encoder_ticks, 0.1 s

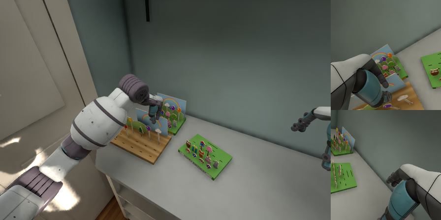R joints 16 90 10 133 67 -68 48, 546 -391 323, 0 0 -100, 100 0 0, 119, tips 21 -14 152, 30 130 154, 6 130 155. L joints 61 30 -33 106 36 -88 22, 755 134 188, -2 1 -100, -96 29 2, 3, tips 21 -42 154, 24 -75 155, 9 -54 93. Torso joints 502. Base. Head 7 37. Camera 187 11 684, 79 10 -61, 13 -99 0
2226,3070,2159,3567,2810,1279,2595,119,21,-14,152,30,130,154,6,130,155,2739,2391,1670,3254,2458,1052,2303,3,21,-42,154,24,-75,155,9,-54,93,502,0,0,2048,2131,2473

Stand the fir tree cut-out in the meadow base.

2225,3073,2158,3566,2810,1281,2596,119,21,-14,152,30,130,154,6,130,155,2699,2440,1715,3269,2452,1126,2290,2,21,-42,154,23,-75,155,9,-55,92,502,0,0,2048,2131,2473
